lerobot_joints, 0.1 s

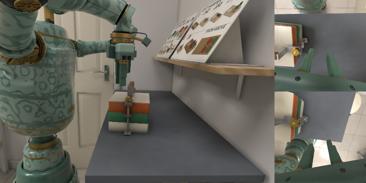R joints 131 56 -109 122 145 -107 76, 394 -241 241, 0 0 -100, 35 -94 0, 32. L joints 104 38 -79 113 147 -128 -71, 417 144 238, -1 0 -100, 24 97 0, 32. Torso joints 324. Base. Camera 415 -803 335, 6 97 -22, 100 -6 4
{"right_j1.pos": 131.4, "right_j2.pos": 56.0, "right_j3.pos": -108.8, "right_j4.pos": 122.1, "right_j5.pos": 144.9, "right_j6.pos": -107.4, "right_j7.pos": 76.4, "right_grip.pos": 29, "left_j1.pos": 104.5, "left_j2.pos": 37.9, "left_j3.pos": -78.8, "left_j4.pos": 113.4, "left_j5.pos": 147.5, "left_j6.pos": -127.9, "left_j7.pos": -70.9, "left_grip.pos": 29, "t1.pos": 323.9, "forward.pos": 0.0, "left.pos": 0.0, "turn_left.pos": 0.0}

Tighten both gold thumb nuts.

{"done": true}
